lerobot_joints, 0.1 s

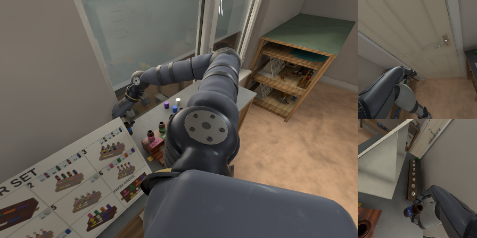R joints 98 100 -117 103 114 -44 -52, 398 -473 104, 0 0 -100, 77 64 0, 22, tips 15 28 124, 24 66 125, 7 65 125, -10 39 60, -21 39 54. L joints 104 67 -54 113 88 -107 43, 441 320 475, 0 0 -100, -100 0 0, 96, tips 15 12 123, 21 -106 124, 4 -106 125, -13 -107 122, -28 -104 102. Torso joints 711. Base. Head -77 46. Camera 69 -79 623, 15 -68 -72, -97 -22 0
{"right_j1.pos": 98.0, "right_j2.pos": 100.1, "right_j3.pos": -116.8, "right_j4.pos": 102.9, "right_j5.pos": 114.4, "right_j6.pos": -44.4, "right_j7.pos": -52.4, "right_grip.pos": 23, "right_thumb_x.pos": 15.5, "right_thumb_y.pos": 28.2, "right_thumb_z.pos": 124.0, "right_index_x.pos": 23.8, "right_index_y.pos": 65.8, "right_index_z.pos": 125.1, "right_middle_x.pos": 6.7, "right_middle_y.pos": 65.3, "right_middle_z.pos": 125.2, "right_ring_x.pos": -9.9, "right_ring_y.pos": 39.5, "right_ring_z.pos": 59.5, "right_little_x.pos": -21.3, "right_little_y.pos": 39.4, "right_little_z.pos": 54.0, "left_j1.pos": 104.2, "left_j2.pos": 66.8, "left_j3.pos": -53.6, "left_j4.pos": 112.9, "left_j5.pos": 87.7, "left_j6.pos": -107.4, "left_j7.pos": 43.0, "left_grip.pos": 100, "left_thumb_x.pos": 15.1, "left_thumb_y.pos": 12.0, "left_thumb_z.pos": 123.1, "left_index_x.pos": 21.1, "left_index_y.pos": -105.7, "left_index_z.pos": 124.2, "left_middle_x.pos": 4.0, "left_middle_y.pos": -106.2, "left_middle_z.pos": 125.3, "left_ring_x.pos": -12.5, "left_ring_y.pos": -106.9, "left_ring_z.pos": 121.5, "left_little_x.pos": -28.1, "left_little_y.pos": -104.4, "left_little_z.pos": 102.2, "t1.pos": 711.1, "forward.pos": 0.0, "left.pos": 0.0, "turn_left.pos": 0.0, "pan.pos": -77.1, "tilt.pos": 46.1}

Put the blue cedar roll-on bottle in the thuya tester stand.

{"right_j1.pos": 99.3, "right_j2.pos": 106.3, "right_j3.pos": -109.6, "right_j4.pos": 105.9, "right_j5.pos": 113.6, "right_j6.pos": -54.2, "right_j7.pos": -52.4, "right_grip.pos": 8, "right_thumb_x.pos": 17.1, "right_thumb_y.pos": 46.8, "right_thumb_z.pos": 118.5, "right_index_x.pos": 22.6, "right_index_y.pos": 57.8, "right_index_z.pos": 123.0, "right_middle_x.pos": 6.2, "right_middle_y.pos": 55.1, "right_middle_z.pos": 121.4, "right_ring_x.pos": -9.9, "right_ring_y.pos": 40.6, "right_ring_z.pos": 57.4, "right_little_x.pos": -21.1, "right_little_y.pos": 39.9, "right_little_z.pos": 52.2, "left_j1.pos": 104.2, "left_j2.pos": 66.8, "left_j3.pos": -53.6, "left_j4.pos": 113.0, "left_j5.pos": 87.7, "left_j6.pos": -107.4, "left_j7.pos": 43.0, "left_grip.pos": 100, "left_thumb_x.pos": 15.1, "left_thumb_y.pos": 12.0, "left_thumb_z.pos": 123.1, "left_index_x.pos": 21.1, "left_index_y.pos": -105.7, "left_index_z.pos": 124.2, "left_middle_x.pos": 4.0, "left_middle_y.pos": -106.2, "left_middle_z.pos": 125.3, "left_ring_x.pos": -12.5, "left_ring_y.pos": -106.9, "left_ring_z.pos": 121.5, "left_little_x.pos": -28.1, "left_little_y.pos": -104.4, "left_little_z.pos": 102.2, "t1.pos": 711.1, "forward.pos": 0.0, "left.pos": 0.0, "turn_left.pos": 0.0, "pan.pos": -77.0, "tilt.pos": 46.1}
